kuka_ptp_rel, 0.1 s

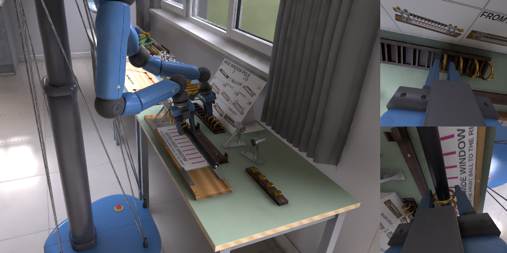R joints -23 -16 112 -4 -84 114, 361 -109 107, 21 2 -98, -98 1 -21, 50. L joints -13 20 60 -3 -69 13, 580 114 51, 21 0 -98, 0 -100 0, 22. Torso joints 763. Base. Camera -132 -1263 781, 36 81 -46, 92 -38 4

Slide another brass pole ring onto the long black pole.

R: GRIP(44.2)
L: PTP_REL {A1 -0.02, A2 -0.04, A3 0.09, A4 -0.02, A5 -0.04, A6 0.02}
